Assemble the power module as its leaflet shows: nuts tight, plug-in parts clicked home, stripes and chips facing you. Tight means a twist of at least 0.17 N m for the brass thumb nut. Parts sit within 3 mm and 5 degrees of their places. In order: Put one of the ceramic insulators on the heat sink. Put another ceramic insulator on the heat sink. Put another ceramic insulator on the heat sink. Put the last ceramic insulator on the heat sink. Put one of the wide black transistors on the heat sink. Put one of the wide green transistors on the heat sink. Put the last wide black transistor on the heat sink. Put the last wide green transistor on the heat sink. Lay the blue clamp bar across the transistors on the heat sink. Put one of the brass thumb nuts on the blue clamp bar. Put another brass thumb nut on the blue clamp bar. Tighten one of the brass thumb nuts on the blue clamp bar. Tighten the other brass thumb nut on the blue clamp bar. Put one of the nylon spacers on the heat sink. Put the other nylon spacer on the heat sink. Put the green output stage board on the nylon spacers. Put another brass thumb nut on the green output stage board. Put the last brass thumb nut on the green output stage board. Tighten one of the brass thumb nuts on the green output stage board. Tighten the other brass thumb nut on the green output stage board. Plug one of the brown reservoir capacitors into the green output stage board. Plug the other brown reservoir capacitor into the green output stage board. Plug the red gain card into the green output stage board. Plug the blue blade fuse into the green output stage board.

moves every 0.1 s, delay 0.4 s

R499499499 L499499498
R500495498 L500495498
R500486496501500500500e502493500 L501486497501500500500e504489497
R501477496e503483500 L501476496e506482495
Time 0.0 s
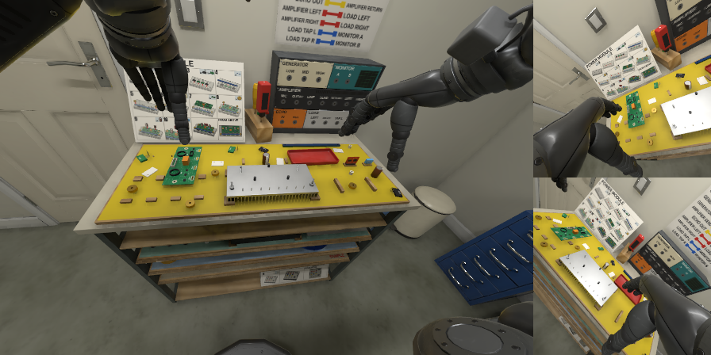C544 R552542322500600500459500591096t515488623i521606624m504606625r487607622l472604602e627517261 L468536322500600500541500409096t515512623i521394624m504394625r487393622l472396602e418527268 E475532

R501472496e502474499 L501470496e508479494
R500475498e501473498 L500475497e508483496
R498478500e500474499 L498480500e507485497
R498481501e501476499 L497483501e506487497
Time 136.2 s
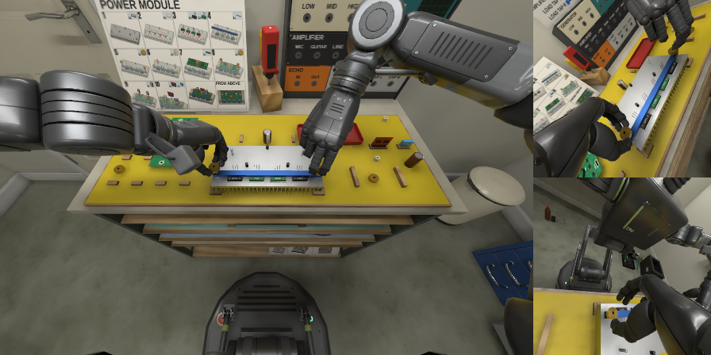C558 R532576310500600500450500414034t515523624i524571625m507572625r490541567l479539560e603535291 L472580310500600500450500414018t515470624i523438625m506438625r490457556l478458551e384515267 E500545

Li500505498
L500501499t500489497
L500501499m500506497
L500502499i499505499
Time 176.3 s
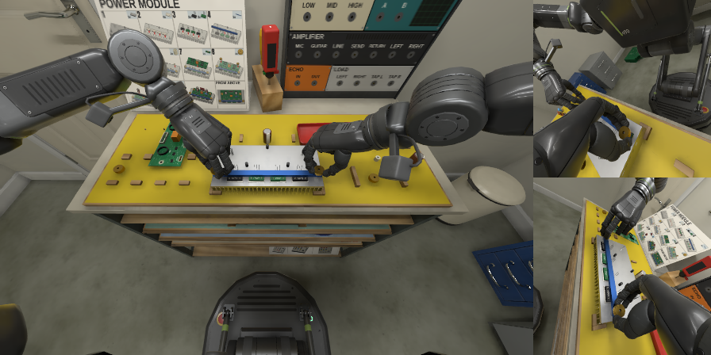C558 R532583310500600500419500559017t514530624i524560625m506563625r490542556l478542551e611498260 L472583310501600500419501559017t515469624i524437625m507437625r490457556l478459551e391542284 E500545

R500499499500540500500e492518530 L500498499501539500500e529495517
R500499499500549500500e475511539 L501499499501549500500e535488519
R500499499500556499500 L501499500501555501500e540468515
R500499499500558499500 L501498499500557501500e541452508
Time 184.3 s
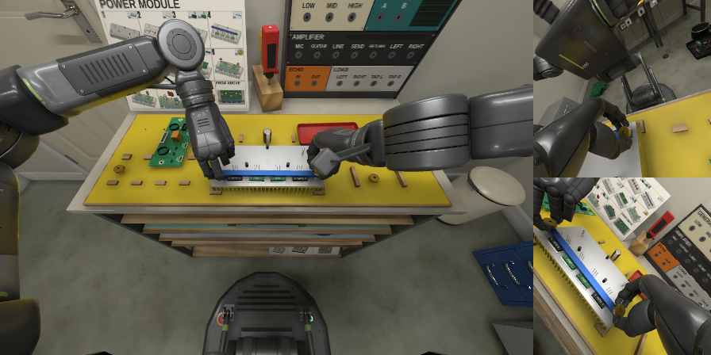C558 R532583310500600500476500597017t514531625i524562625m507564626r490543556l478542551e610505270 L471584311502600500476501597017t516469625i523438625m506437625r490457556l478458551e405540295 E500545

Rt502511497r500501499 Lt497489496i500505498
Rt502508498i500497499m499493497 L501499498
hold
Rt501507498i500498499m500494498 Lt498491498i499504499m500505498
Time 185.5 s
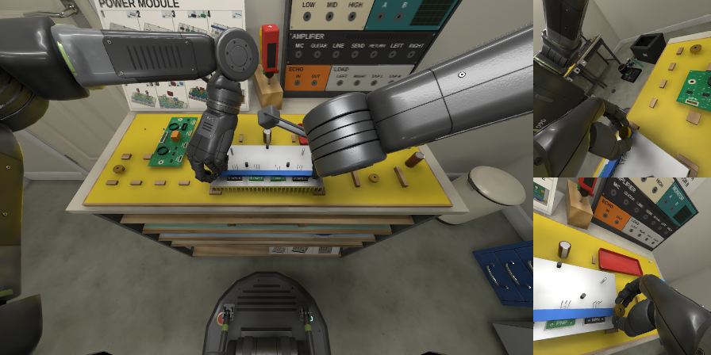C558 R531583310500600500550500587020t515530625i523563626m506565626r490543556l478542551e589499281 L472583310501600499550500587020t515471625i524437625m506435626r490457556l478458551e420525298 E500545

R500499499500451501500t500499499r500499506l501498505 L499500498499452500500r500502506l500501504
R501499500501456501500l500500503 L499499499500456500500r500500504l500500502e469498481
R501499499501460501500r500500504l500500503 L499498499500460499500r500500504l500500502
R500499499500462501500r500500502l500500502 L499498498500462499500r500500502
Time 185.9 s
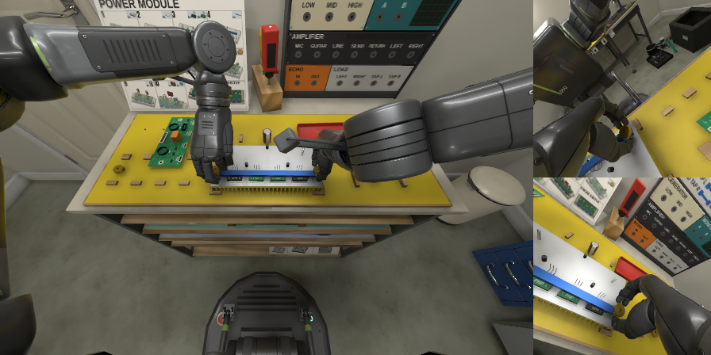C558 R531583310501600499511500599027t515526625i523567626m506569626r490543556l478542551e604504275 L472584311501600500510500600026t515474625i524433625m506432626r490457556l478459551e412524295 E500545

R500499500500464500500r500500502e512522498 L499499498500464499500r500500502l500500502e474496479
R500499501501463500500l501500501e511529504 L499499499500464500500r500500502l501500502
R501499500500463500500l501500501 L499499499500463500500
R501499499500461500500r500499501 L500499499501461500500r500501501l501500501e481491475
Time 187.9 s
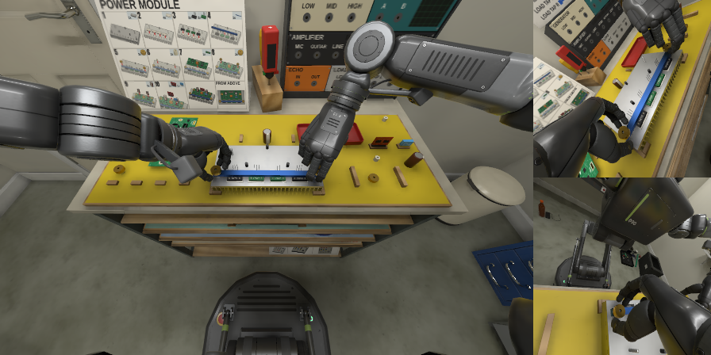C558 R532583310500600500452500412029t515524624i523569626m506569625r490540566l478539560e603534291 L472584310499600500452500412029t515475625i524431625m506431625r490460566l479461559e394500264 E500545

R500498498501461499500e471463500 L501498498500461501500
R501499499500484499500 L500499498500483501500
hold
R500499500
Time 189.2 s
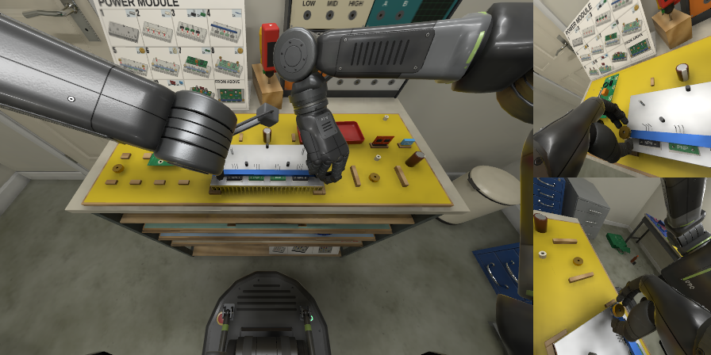C558 R532583310500600500553500415029t515524624i523569626m506569625r490540566l478539560e582521297 L472583310499600500553500415029t515475625i524431625m506431625r490460566l479461559e416498282 E500545

R500499499500502500500t500504500i500494500m500495500 L500499499500502500500i500505500m500506500
R501499500500502500500t500503500i500494500m500495500 L500499499500502500500t500495500i500505500m500501500
R501499499500502500500t500504500i500494500m500495500 L500499499500503500500t500495500i500505500
R500500499501506500500t501500500i500498499m500499500 L500499499500507500500t500497499i499501500m500503499
R500500499501525500500t501505499i499498499m500499499l501500499e511500496 L500499499500525499500t500493498i499502499m500506498r500499498l500500498
R500500499500545500500t502510497i499496498m500497498r500500497l501500497 L500500499500544499500r500500497
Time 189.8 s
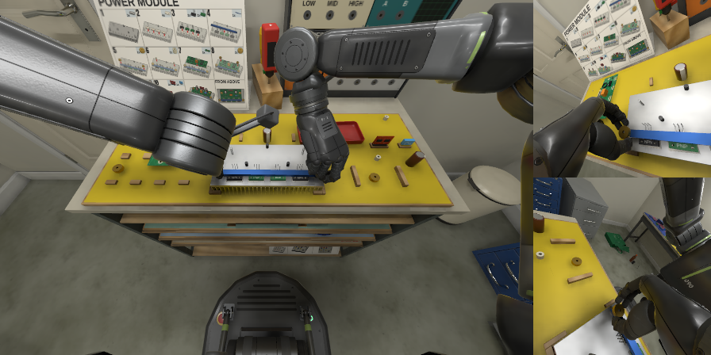C558 R532583310500600500551500414021t515528624i524564626m506564625r490540566l478539560e582521297 L472583310499600500552500414020t515470625i524435625m506435626r490460566l479461559e416498282 E500545

R500499499500554500500t502511497e531501487 L499499499500553500500t500492498i499504499m500507498r500500497l501500497e443524476
R500499499500554501500t501507498m500495498r500500497l501500497 L499499498501554500500t500491497r500500497
R501498499500549501500t501506499r500500497l501501497e534498480 L499499498501550500500t499489497i500504499r500500497l501499498e455526473
R501498499500543501500e533502481 L499499498500544500500m500507498r500500497l500499498
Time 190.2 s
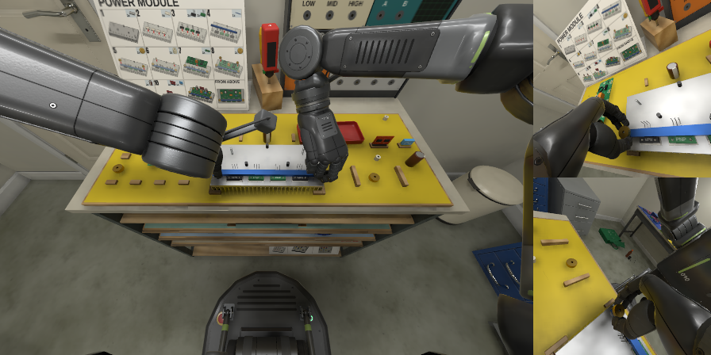C558 R532583310500600500536500407019t514528624i524562625m506563625r490540566l478539560e584521296 L472583310500600500536500407018t516469625i524437626m506435626r490460565l479461559e410500280 E500545

R500498499500540500500r500500497l500500498 L500499499500541500500t498490497r500500497l500500498
R501499499500538500500t501508498r500501497l500500498 L500499499500538499500m500508497l500500498
R501499499500536500500t501507498 L500499500500536499500i499504499r500499497l500499498e487528499
R501498499501536501500m499495498r500501498l500501498 L500499500500536499500e489537506
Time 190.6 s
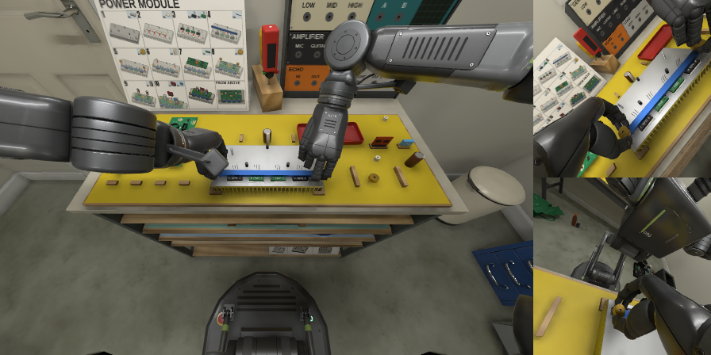C558 R532584310500600500462500407017t515529624i524561625m507563625r490540562l479539556e598522290 L472584310499600500463500407016t517468624i524437625m506436626r490460562l479460556e389511270 E500545

R501498499501539500500t502508498i499496499m499494498r500501498 L500499500500539500500t498493498i499502499m500505498l500499498e492543513
R501498498500541500500t502509498l500501499 L500499500500542500500t498491498m500505498r499499499e501540519
R500499499500542500500r500501499l500501499 L500499499500543500500t498490497m500506498e508536523
R500499499501541500500i499495499r499501499 L500499499500542500500t498489497i500503500r499499499
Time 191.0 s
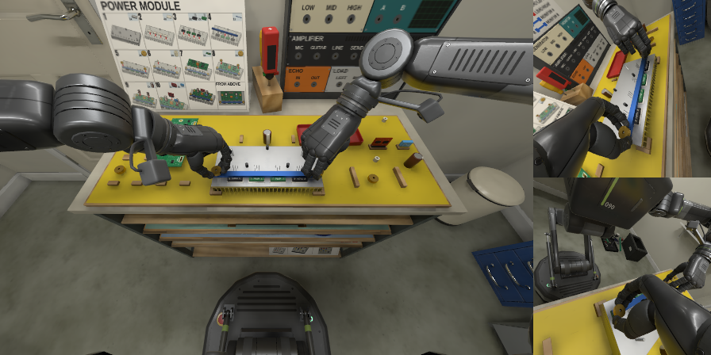C558 R532584310500600499419500442017t514530624i524561625m507563625r490541559l479540553e610523282 L472584310500600501419500441016t516468624i524438625m506436626r490460558l479460553e381519266 E500545

R500498498501541500500l500501499 L500499500500542500500r500498499
R500498498500538500500t501506498i499497499m500495498e488459479 L501499500500539500500i500503499
R500499499500532500500t501507498r500501500 L501499499500533500500t498490497
R501499499500528500500t502508498i499496499m500494498e477462488 L501499499500528500500t498489497e519501518
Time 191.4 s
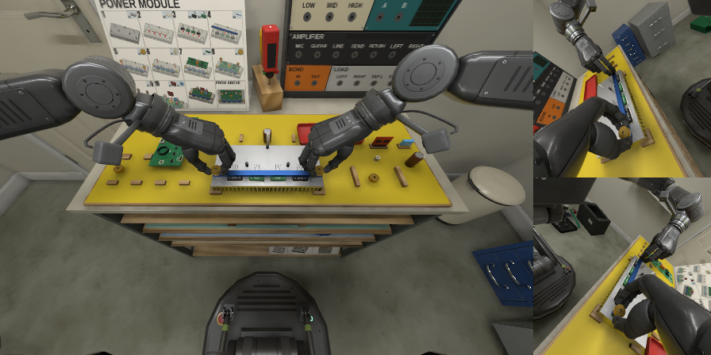C558 R532584310500600499400500497017t515530624i524561625m506563625r490542557l478541552e618518271 L472584310500600500400500495017t516469625i524438625m506436626r490458557l478459551e381535272 E500545

R501498498500525500500t502507498i500497499e484476493 L501499499501525501500
R501499498500525500500t502506499m499495498l501500501e489487498 L501499499501525501500
R501500498500527499500t502507499m499494497e495498504 L501499499500527501500
R501499499500531499500i499496499m499492497e499508512 L501499499500531501500
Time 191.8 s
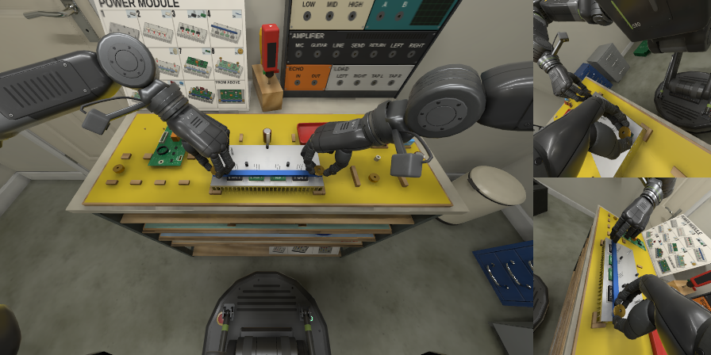C558 R532583310500600500412500548017t514529624i524561625m506563625r490542556l478542551e614502262 L471583310501600500412501548016t516469625i524438625m506437626r490457556l478459551e388540282 E500545

R501499499500535500500t502508498m500491496e499513519 L501499499500534501500e527495518
R501499499500540500500r500500499l500500499e492514527 L501499499501538501500
R501499500500548500500e480515538 L501499499501547501500e534494520
R500499500500555499500t502507498e462505541 L502499499501555501500e541480516
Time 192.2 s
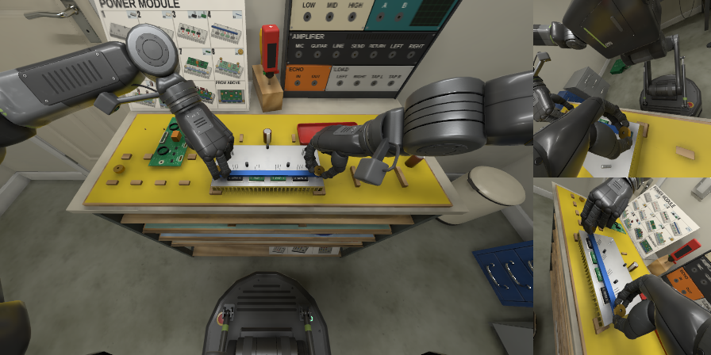C558 R532583309500600500436500577017t514531624i524561625m506564626r490543557l478542551e609496260 L472583310501600500436501577016t516469625i524438625m506437626r490457556l478459551e396540288 E500545

R500499499500558500500 L502499499500558501500e541462511
R501498498501550499500 L501498499500549501500e534459504
R501498498501529499500 L501498498500528501500
Rt505508498 L501499498501510501500t496489496
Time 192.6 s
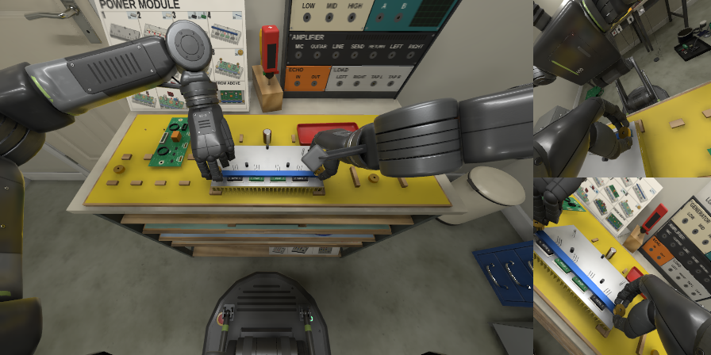C558 R531584310500600500488500599016t514531624i524561626m506564625r490543556l478542551e606502271 L471584310501600500487500599017t516469625i524438625m506437626r490457556l478459551e407539296 E500545

hold
hold
R501499498499499500500t504505499i499498499m500495498 L500498498501499500500t497493499i499502500m500504499e503493499
R501499498499498500500t500501500i500499500m500499500 L500498498501498500500t500499500i500501500m500501500e503490498
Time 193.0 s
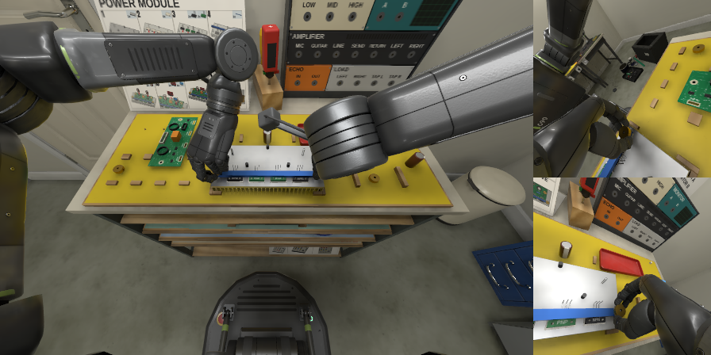C558 R531583310500600501551499586016t512530624i524560625m506564625r490543556l478542551e588498281 L472583310501600499550501587017t517469625i524438625m506437626r490457556l478459551e420526298 E500545

R501498498500498500500t500499500i500501500m500501500 L500498498501497501500t500501500i500499500m500499500e502492498
R501498498500494500500t500498500i500502500m500501500 L501499499501494501500t500501500i500498500m500498500e500495498
R501499499500477501500t500498500i499502500m500502500 L500499499501477500500t499501500i500497500m500497500e491498496
R502499499500459501500t500497500i499502500 L499499499500460500500t499502500i500497500m500497500e479500492
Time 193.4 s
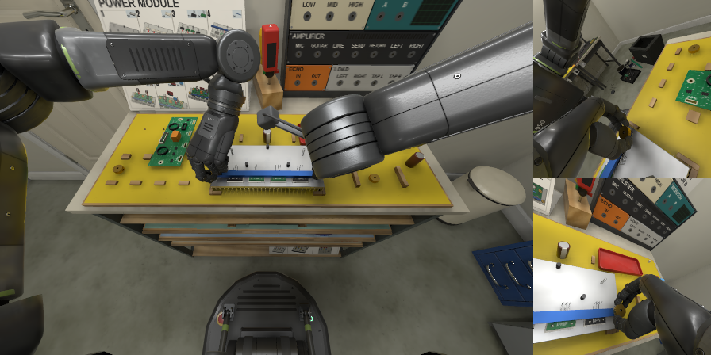C558 R531583310501600500551499586017t512530624i524560625m506564625r490543556l478542551e588498281 L472583310501600499551500586017t517469624i524438625m506437626r490457556l478459551e420525298 E500545

R501499499500450500500i500503500m500503500 L499499499500451500500t499505499i500495500m500496499r500502502l500501501
R500499499500449500500m500502499 L500499500500450500500t499504499i500497500r500503504l500501503
R500499499500451500500t501499500i500503499r500499501l500499501e548526473 L499498499500451500500r500502507l501503504
R501499499501454501500i500503500r500499502 L498499499500454500500t499500500l501501505
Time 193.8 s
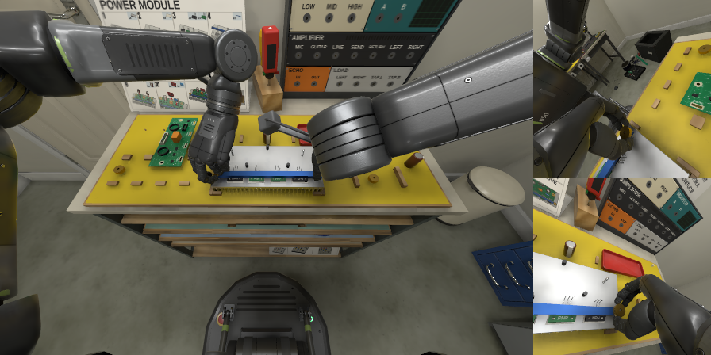C558 R531584310500600500538500592021t512529624i525563626m507566626r490543556l478542551e592500280 L472584310501600500538500593021t517471625i524436625m507435626r490457556l478459551e419523297 E500545

R500497499501457501500t502499500i499503500r500498506l500499504 L498498499501458499500r500500503
R500498499500461501500r500499504l501497505 L499499499500462499500r500500502l500500503
R500498500500463501500l501499506e514524496 L500499499500464499500r500500502e475496478
R500499501501463501500t501499501r500498503e512534504 L500499499500464500500m500501500r500500502l500500502
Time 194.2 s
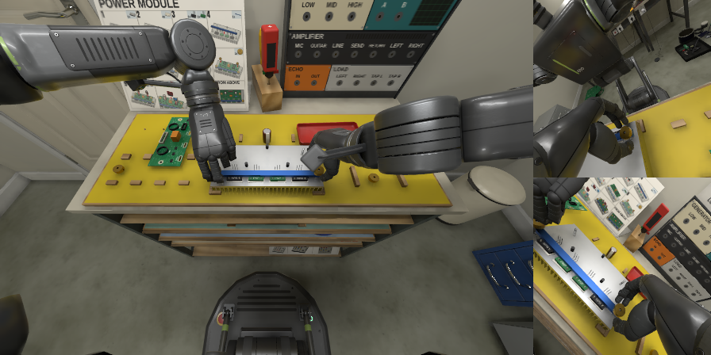C558 R531584309501600499469501595026t512526624i525566625m507569625r490543556l478542551e612509270 L472583310500600500468500595030t516476624i524432625m507431625r490460560l478460554e406523291 E500545

R501499500501463501500r500498503l500501503e509541510 L500499498500463500500r500500502
R501499499500465501500r500499503l500500502e503537513 L500498498500466500500
R500499499500478501500 L499499498501479499500e487499485
Rr500501501 L499499499
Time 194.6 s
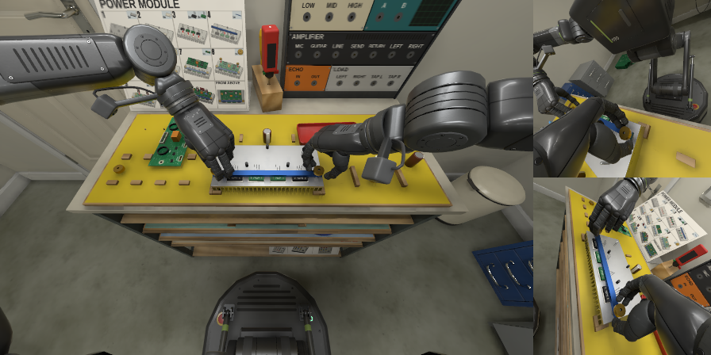C558 R532583310501600499422501562028t514526624i524569625m507569625r490541561l478539556e622518265 L472583310500600500421500562029t515475624i524432625m507431625r490460564l479461558e394523283 E500545

Rr500501501
Rr500501501 L500498499500500500500
hold
Rr500500501
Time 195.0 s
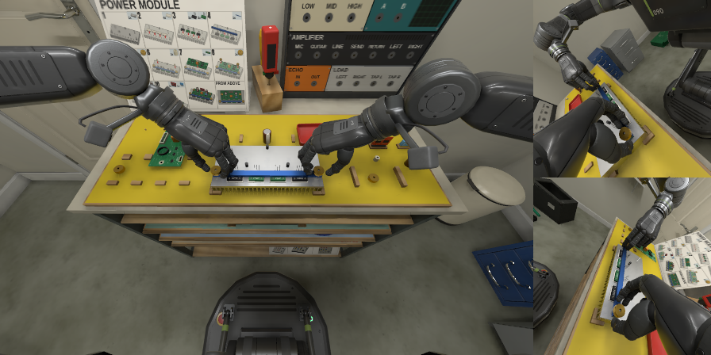C558 R532583310500600500403500523029t515525625i524569625m507569625r490539564l478539559e624532269 L472583310500600500403500523029t515475624i524432625m507432625r490460566l478461559e387520274 E500545

Rt500505500i500496500m500498501 Lt500497500i499503500m500503500
R500500498500500499500t500506500i500495500m500496501 L501499500t500495500i499504500m500505500
Rt500506500i500495500m500496500 Li500504500m500505500
Rt500506500i500495500m500494500 L501499499500501500500t500496500i500504500m500505500
R500499499500501500500t500501500i500495500m500499500 Lt500501500i500504500m500505500
